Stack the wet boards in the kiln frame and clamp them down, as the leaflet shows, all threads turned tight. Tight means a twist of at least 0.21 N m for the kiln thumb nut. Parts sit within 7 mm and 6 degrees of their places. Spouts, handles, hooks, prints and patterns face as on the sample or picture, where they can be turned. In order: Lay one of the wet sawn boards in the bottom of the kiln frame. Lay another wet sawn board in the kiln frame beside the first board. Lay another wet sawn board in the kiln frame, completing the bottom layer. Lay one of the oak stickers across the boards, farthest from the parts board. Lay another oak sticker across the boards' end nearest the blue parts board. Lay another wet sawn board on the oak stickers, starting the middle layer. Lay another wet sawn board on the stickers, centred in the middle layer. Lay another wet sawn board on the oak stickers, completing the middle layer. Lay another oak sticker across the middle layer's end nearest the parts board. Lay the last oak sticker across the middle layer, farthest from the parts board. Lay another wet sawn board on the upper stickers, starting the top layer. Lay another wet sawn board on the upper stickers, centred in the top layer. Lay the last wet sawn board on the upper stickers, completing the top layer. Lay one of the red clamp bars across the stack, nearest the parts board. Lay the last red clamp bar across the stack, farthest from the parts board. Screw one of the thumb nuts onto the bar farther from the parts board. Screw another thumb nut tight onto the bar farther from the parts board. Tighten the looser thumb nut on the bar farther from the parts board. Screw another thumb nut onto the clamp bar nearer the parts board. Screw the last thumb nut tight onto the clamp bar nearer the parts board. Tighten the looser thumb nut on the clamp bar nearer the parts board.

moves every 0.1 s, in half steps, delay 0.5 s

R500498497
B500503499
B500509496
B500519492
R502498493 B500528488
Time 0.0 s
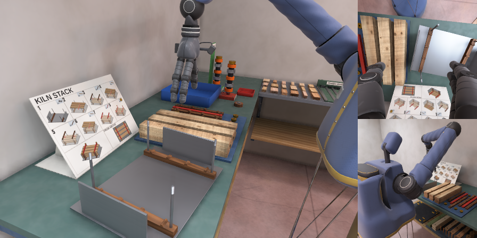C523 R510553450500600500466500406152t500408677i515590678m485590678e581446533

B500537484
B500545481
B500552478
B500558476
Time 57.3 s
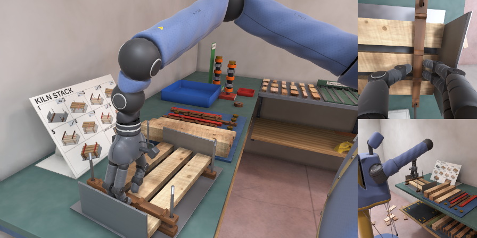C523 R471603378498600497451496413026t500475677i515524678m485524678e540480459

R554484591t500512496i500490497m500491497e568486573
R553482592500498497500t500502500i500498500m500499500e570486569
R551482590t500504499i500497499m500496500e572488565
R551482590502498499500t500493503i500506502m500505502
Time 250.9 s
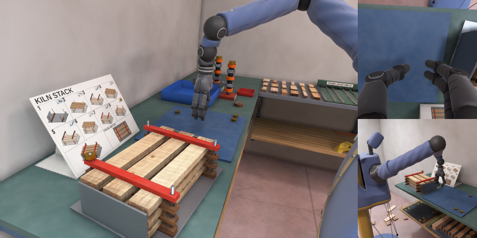C523 R532591495500600499467499405034t500471676i515528678m485528678e633470520

R574512576502468499500e574524510
R571512576502468499500e570536511
R571512576502470499500
R571512576502470499500
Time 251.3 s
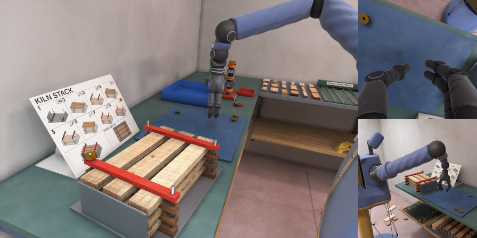C523 R548595513500600499493499400034t500471676i515528678m485528678e651475524

R570512575502470499500
R564510569502472499500
R554508557502476499500
R539506543503482500500e536538506
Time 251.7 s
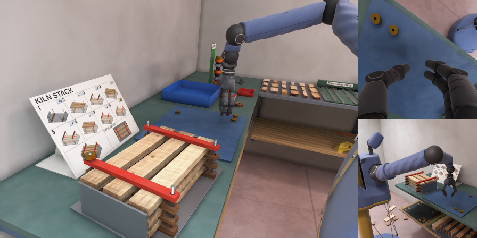C523 R563598530500600499517499401034t500471676i515528678m485528678e668481526

R524502524503490500500
R513500512502496499500
R504496502502498499500
hold
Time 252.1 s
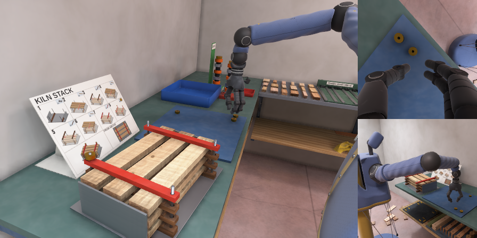C523 R577601546500600499537499407034t500471676i515528678m485528678e680487526

hold
hold
hold
hold
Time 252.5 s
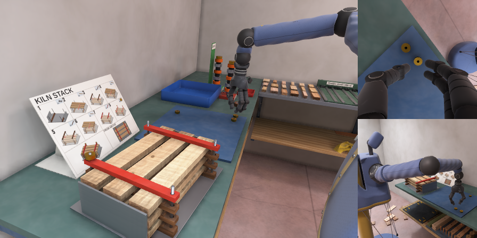C523 R580602550500600499542499409034t500471676i515528678m485528678e683491527

R497496497
hold
R499496496
hold
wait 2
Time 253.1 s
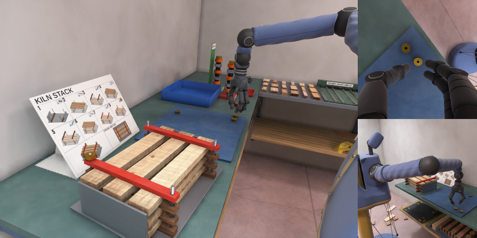C523 R580602550500600500542500409034t500471676i515528678m485528678e683491527

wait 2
R500504497
R502516499
R502540499
R500556497
R502554496e496538511
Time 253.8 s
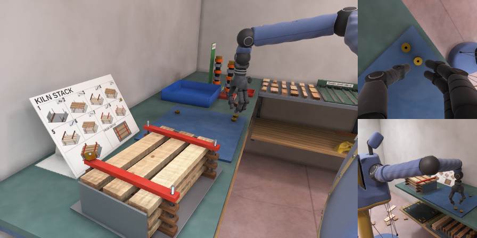C523 R580602549500600500542500409034t500471676i515528678m485528678e683490527

R502540496e503542510
R503520497e504532507
R500506497t500504500i500497500m500496500
Rt500512500i500489500m500489500
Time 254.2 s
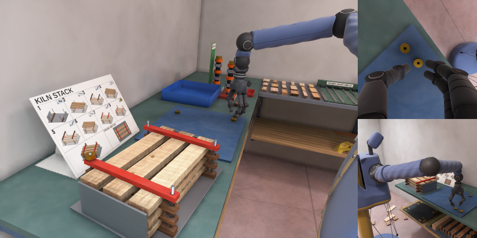C523 R580610550500600499542499409034t500471676i515528678m485528678e681494528

R500500497t500508500i500493500m500493500
Rt500505498i500496499m500496499
Rt500510495i500493497m500492497
Rt500519491i500487494m500486494
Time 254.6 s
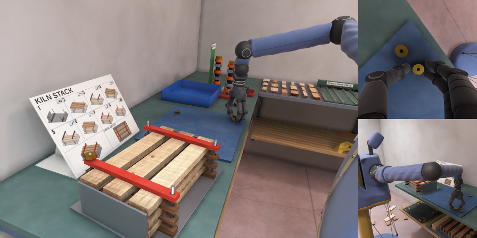C523 R580617550500600499542499409033t500471676i515527678m485527678e682499529

Rt500519492i500486495m500485494
Rt500519492i500485495m500484494
R499492496
R499486496i500486496
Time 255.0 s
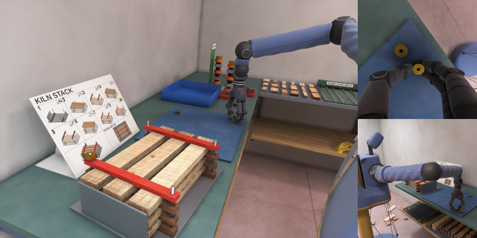C523 R580617550500600500542500409020t500478676i515521677m485521678e682500529

R497476490500496500500
R492466478500492500500
R485456458500484500500
R478452440500478500500
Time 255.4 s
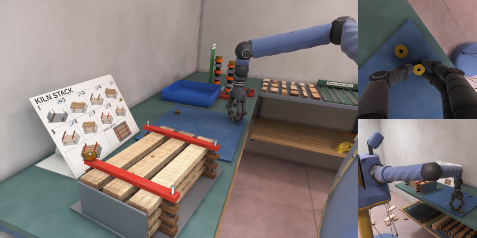C523 R580617550500600499542499409018t500480675i515519677m485521677e682500529

R469454424500470500500e479472497
R466458411500464500500e473468497
R465460407500464500500e468468496
R465460404500464500500e465470496
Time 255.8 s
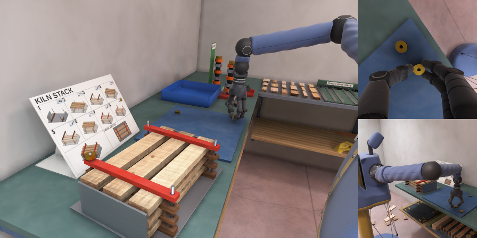C523 R578611545500600499548500412017t500480675i515519677m485521677e682497529

R465460404499462498500e463470497
R463460405497462500500e456470495
R463460405497462500500e455466494
R462460404498462501500e452464491
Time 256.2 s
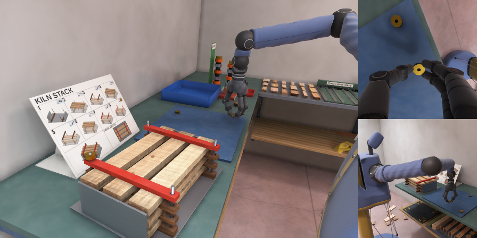C523 R572602528500600501567501426017t500480675i515519677m485521677e677490528

R462460404500462500500e448462489
R463460402500462500500e444462487
R465462404499462498500e443462486
R462462404497462500500e443464483
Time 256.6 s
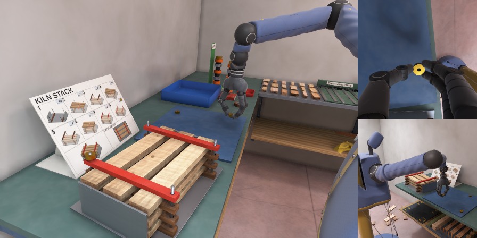C523 R564594508500600501585500448017t500480675i515519677m485521677e667482526

R461466402497462500500e439466481
R462470401498462501500e435466479
R462474401498462501500e432468476
R462480401500462500500e428470475
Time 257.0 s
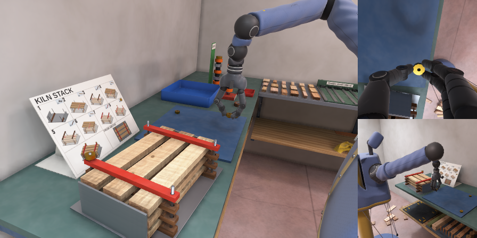C523 R557587487500600502596500474017t500480675i515519677m485521677e654472523

R462484401499462498500e423472471
R462484398497462500500e423474469
R461484399498462501500e423476466
R462486398498462501500e422478461
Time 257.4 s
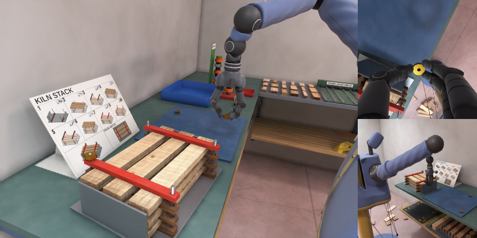C523 R549581467500600502600500502017t500480675i515519677m485521677e639463517

R464486399499462498500t500518493i500486494m500483494e419480458
R464486399499462498500e421480454
R461486399498462501500e424480452
R462486401498464501500e426482448
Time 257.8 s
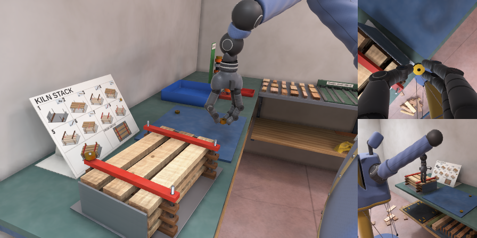C523 R541578445500600502595499530017t500480675i515519677m485521677e620456509

R464486399499464498500e426484445
R464486399499462498500e428486441
R461486399500462500500e431486438
R461488399498462501500e431488435
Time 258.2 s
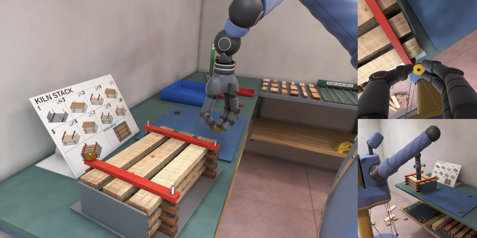C523 R533576424500600503583498556017t500479675i515519677m485520677e602450497

R461494399498462501500e431492432
R461498402500462500500e433494428
R458504402500462500500e430500425
R455510402500464500500e432504424
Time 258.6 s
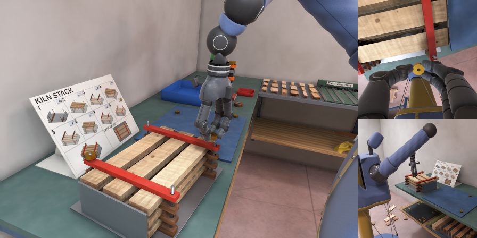C523 R525573403501600503564497576017t500479675i515519677m485520677e586445482

R455514404499464498500e435508424
R457514410499466498500e443508428
R466510427498472501500
R475508443498478501500
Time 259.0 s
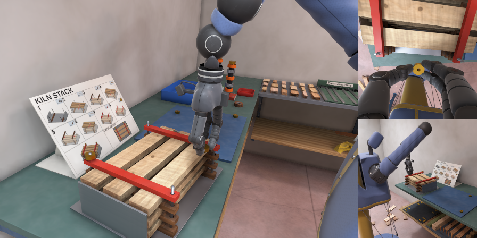C523 R517573382500600503540497592017t500479675i515518677m485520677e570443464

R486504465498488501500
R493500482498494501500
hold
R500498497
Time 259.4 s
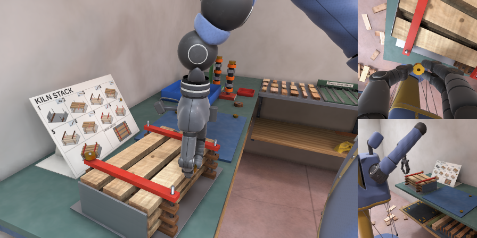C523 R508576363501600504516496599017t500480675i515518677m485520677e558444447

hold
hold
hold
hold
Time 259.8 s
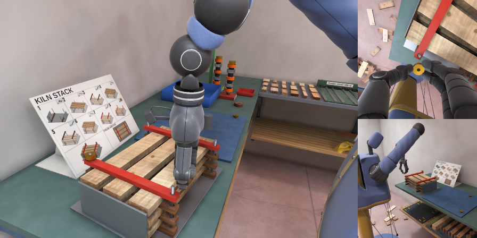C523 R506577358500600503510497599017t500480675i515518677m485520677e555444443

R502500499
R503500500
hold
hold
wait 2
